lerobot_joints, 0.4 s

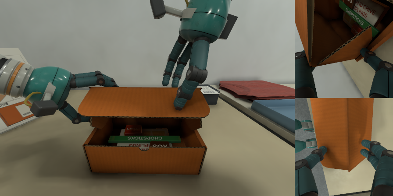R joints 75 45 -45 114 82 -96 79, 418 -54 197, 6 25 -97, 100 -2 6, 76, tips 0 -47 145, 12 46 146, -12 46 147. L joints 68 76 -77 123 41 -15 25, 470 106 137, 48 -70 -54, -12 55 -82, 74, tips 0 46 146, 12 -44 147, -12 -46 146. Torso joints 469. Base. Head 0 24. Camera 200 0 274, 91 0 -41, 0 -100 0
{"right_j1.pos": 74.5, "right_j2.pos": 44.7, "right_j3.pos": -44.7, "right_j4.pos": 114.1, "right_j5.pos": 81.9, "right_j6.pos": -96.0, "right_j7.pos": 79.0, "right_grip.pos": 61, "right_thumb_x.pos": 0.0, "right_thumb_y.pos": -47.2, "right_thumb_z.pos": 145.3, "right_index_x.pos": 11.5, "right_index_y.pos": 46.4, "right_index_z.pos": 146.4, "right_middle_x.pos": -11.5, "right_middle_y.pos": 46.1, "right_middle_z.pos": 146.6, "left_j1.pos": 67.8, "left_j2.pos": 76.3, "left_j3.pos": -77.5, "left_j4.pos": 123.4, "left_j5.pos": 40.7, "left_j6.pos": -15.3, "left_j7.pos": 25.1, "left_grip.pos": 59, "left_thumb_x.pos": 0.0, "left_thumb_y.pos": 46.2, "left_thumb_z.pos": 146.0, "left_index_x.pos": 11.5, "left_index_y.pos": -44.5, "left_index_z.pos": 146.8, "left_middle_x.pos": -11.5, "left_middle_y.pos": -46.2, "left_middle_z.pos": 146.4, "t1.pos": 469.4, "forward.pos": 0.0, "left.pos": 0.0, "turn_left.pos": 0.0, "pan.pos": 0.1, "tilt.pos": 24.0}

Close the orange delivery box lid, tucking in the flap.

{"right_j1.pos": 72.5, "right_j2.pos": 44.1, "right_j3.pos": -46.5, "right_j4.pos": 111.9, "right_j5.pos": 77.6, "right_j6.pos": -93.1, "right_j7.pos": 75.8, "right_grip.pos": 61, "right_thumb_x.pos": 0.0, "right_thumb_y.pos": -47.4, "right_thumb_z.pos": 145.2, "right_index_x.pos": 11.5, "right_index_y.pos": 46.7, "right_index_z.pos": 146.4, "right_middle_x.pos": -11.5, "right_middle_y.pos": 46.1, "right_middle_z.pos": 146.2, "left_j1.pos": 67.7, "left_j2.pos": 76.2, "left_j3.pos": -77.6, "left_j4.pos": 123.0, "left_j5.pos": 40.6, "left_j6.pos": -15.2, "left_j7.pos": 25.0, "left_grip.pos": 61, "left_thumb_x.pos": 0.0, "left_thumb_y.pos": 49.5, "left_thumb_z.pos": 146.1, "left_index_x.pos": 11.5, "left_index_y.pos": -40.0, "left_index_z.pos": 146.9, "left_middle_x.pos": -11.5, "left_middle_y.pos": -46.6, "left_middle_z.pos": 146.9, "t1.pos": 469.2, "forward.pos": 0.0, "left.pos": 0.0, "turn_left.pos": 0.0, "pan.pos": 0.1, "tilt.pos": 24.0}
